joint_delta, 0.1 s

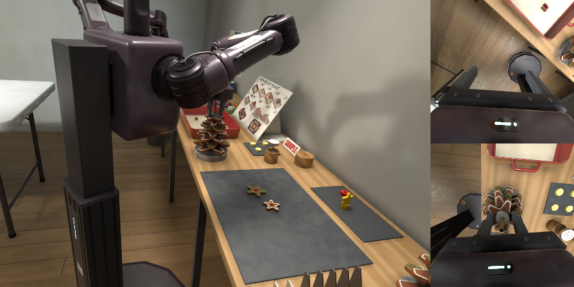R joints 117 14 -107 104 -63 20 -68, 436 41 195, 6 17 -98, 95 -33 0, 42. L joints -1 129 2 117 -71 34 127, 384 403 255, 0 0 -100, 5 -100 0, 110. Torso joints 765. Base. Camera -368 -758 555, 66 64 -40, 72 -68 10

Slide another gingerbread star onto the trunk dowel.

R516503513497487520499500 L501500500501500500500500 B500500500
